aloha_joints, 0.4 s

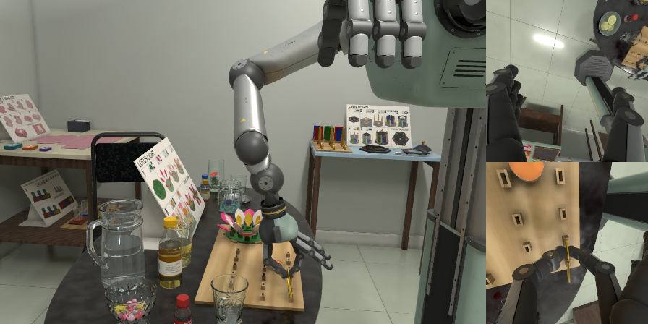R joints 66 20 -117 98 -58 -13 -2, 295 -72 58, -25 5 -97, -95 20 26, 0, tips 0 -9 145, 23 99 131, 0 6 146, -23 98 133. L joints 4 134 5 124 -69 40 -138, 376 415 550, 0 0 -100, 0 -100 0, 126, tips 0 76 145, 23 -74 147, 0 -74 147, -23 -74 147. Torso joints 881. Base. Camera 537 823 530, -14 -97 -22, -99 13 3
[0.068, 2.331, 0.090, 2.158, -1.208, 0.703, -2.411, 1.00, 0.000, 0.076, 0.145, 0.023, -0.074, 0.147, 0.000, -0.074, 0.147, -0.023, -0.074, 0.147, 1.144, 0.353, -2.051, 1.715, -1.007, -0.226, -0.041, 0.00, 0.000, -0.009, 0.145, 0.023, 0.099, 0.131, 0.000, 0.006, 0.146, -0.023, 0.098, 0.133, 0.881, 0.000, 0.000, 0.000]

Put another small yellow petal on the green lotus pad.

[0.069, 2.331, 0.090, 2.158, -1.208, 0.703, -2.411, 1.00, 0.000, 0.076, 0.145, 0.023, -0.074, 0.147, 0.000, -0.074, 0.147, -0.023, -0.074, 0.147, 1.159, 0.361, -2.042, 1.743, -1.023, -0.225, -0.023, 0.00, 0.000, -0.003, 0.142, 0.023, 0.089, 0.138, 0.000, -0.003, 0.142, -0.023, 0.089, 0.140, 0.881, 0.000, 0.000, 0.000]
